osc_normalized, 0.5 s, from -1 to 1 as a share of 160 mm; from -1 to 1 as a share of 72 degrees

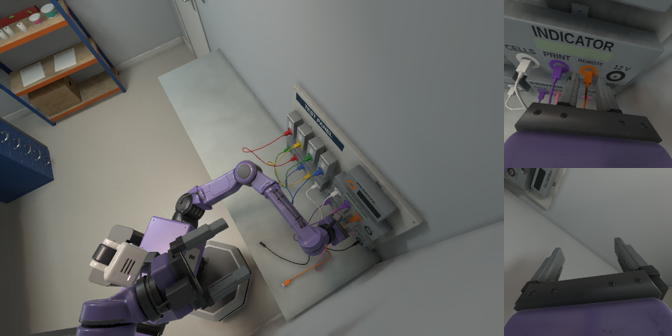R 407 62 784, 71 69 -16, -43 60 68, 94. L 699 317 264, 65 59 -48, 68 -74 0, 33. Base. Camera 510 17 1235, -21 41 -89, 97 23 -12

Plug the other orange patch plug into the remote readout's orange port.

[0.000, 0.000, 0.000, 0.000, 0.000, 0.000, -1.00, -0.272, -0.385, 0.158, 0.000, 0.004, -0.343, 0.30, 0.000, 0.000, 0.000]
